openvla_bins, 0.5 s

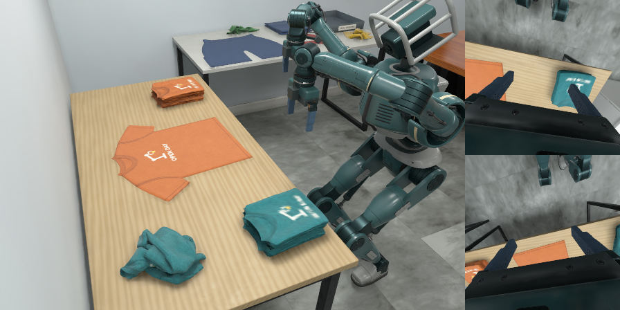R 231 -310 1413, 0 82 57, 35 54 -77, 110. L 216 -117 1176, 0 82 57, 35 54 -77, 110. Base. Camera 1619, 0 -82 -57

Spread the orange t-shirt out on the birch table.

128 128 128 128 128 128 255 128 128 128 128 128 128 255 182 76 128
